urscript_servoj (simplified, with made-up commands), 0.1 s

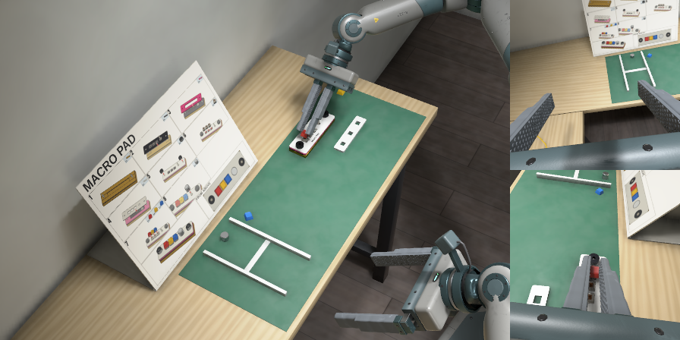R joints 112 92 -120 106 -54 46 -55, 547 -462 56, 47 60 -65, 78 -62 0, 14. L joints 89 51 -45 139 -102 88 48, 534 152 320, 69 -43 -58, -57 -82 -7, 128. Torso joints 567. Base. Camera 721 806 1423, -2 -64 -76, -100 8 -4
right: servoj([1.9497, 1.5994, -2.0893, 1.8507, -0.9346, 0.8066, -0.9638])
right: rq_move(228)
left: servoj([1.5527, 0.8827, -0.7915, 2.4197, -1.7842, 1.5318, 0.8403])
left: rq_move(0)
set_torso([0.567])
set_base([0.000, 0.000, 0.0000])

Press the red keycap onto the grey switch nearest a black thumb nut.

right: servoj([1.9454, 1.5990, -2.0911, 1.8488, -0.9316, 0.8054, -0.9738])
right: rq_move(254)
set_base([0.000, 0.000, 0.0002])
